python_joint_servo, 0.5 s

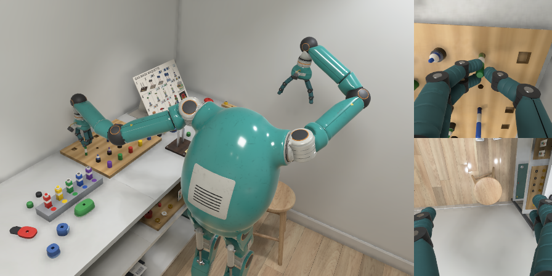R joints 115 51 -52 99 119 -115 -6, 361 -89 1233, 0 0 -100, 0 100 0, 126, tips 0 -75 146, 12 74 147, -12 74 147. L joints -42 45 78 68 -119 101 16, -152 760 873, 1 -1 -100, -2 100 -1, 1, tips 0 9 146, 12 -9 147, -12 -10 147. Torso joints 476. Base. Camera -1104 -435 1896, 74 39 -55, 52 -85 9
right.servo_j([2.011, 0.896, -0.904, 1.726, 2.073, -2.011, -0.103])
right.gripper.move(0.126)
right.move_thumb(0.000, -0.075, 0.146)
right.move_index(0.012, 0.074, 0.147)
right.move_middle(-0.012, 0.074, 0.147)
left.servo_j([-0.734, 0.779, 1.357, 1.191, -2.077, 1.763, 0.274])
left.gripper.move(0.001)
left.move_thumb(0.000, 0.009, 0.146)
left.move_index(0.012, -0.009, 0.147)
left.move_middle(-0.012, -0.010, 0.147)
torso.move(0.476)
base.move(0.000, 0.000, 0.000)

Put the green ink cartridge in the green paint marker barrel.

right.servo_j([2.016, 0.898, -0.901, 1.729, 2.076, -2.013, -0.099])
left.servo_j([-0.849, 0.716, 1.479, 1.297, -2.013, 1.861, 0.255])
left.gripper.move(0.000)
left.move_thumb(0.000, 0.008, 0.145)
left.move_index(0.012, -0.008, 0.146)
left.move_middle(-0.012, -0.009, 0.146)
torso.move(0.475)
